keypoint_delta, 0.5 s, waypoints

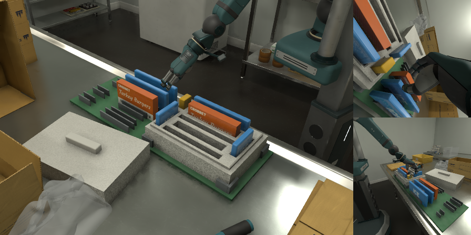R -3 586 977, -36 89 27, -61 -1 -79, 35, tips 15 22 124, 22 72 126, 5 72 126. Base. Camera 745, 1 60 80, 100 -2 0

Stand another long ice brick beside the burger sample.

R501500498500500500500500500t500500500i500500500m500500500 B598498474
